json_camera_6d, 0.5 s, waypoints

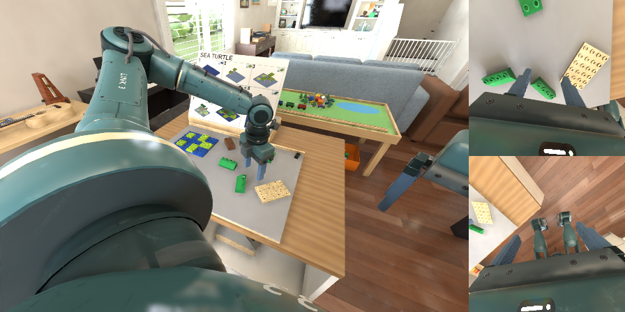R 260 98 222, 0 77 64, 61 51 -60, 110. L 64 45 582, 0 77 64, 51 55 -66, 61. Base. Head 52 40. Camera 465, 0 -77 -64
{"right": {"position": [0.260, 0.098, 0.222], "rotation": [0.790, -0.395, 0.469, 0.613, 0.509, -0.605], "gripper": 0.110}, "left": {"position": [0.064, 0.045, 0.582], "rotation": [0.862, -0.324, 0.390, 0.507, 0.552, -0.662], "gripper": 0.061}, "base": [0.000, 0.000, 0.000], "head": [0.910, 0.699]}

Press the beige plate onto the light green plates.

{"right": {"position": [0.260, 0.098, 0.222], "rotation": [0.790, -0.395, 0.469, 0.613, 0.509, -0.604], "gripper": 0.110}, "left": {"position": [0.118, 0.084, 0.543], "rotation": [0.942, -0.215, 0.259, 0.337, 0.599, -0.727], "gripper": 0.061}, "base": [0.000, 0.000, 0.000], "head": [0.909, 0.699]}
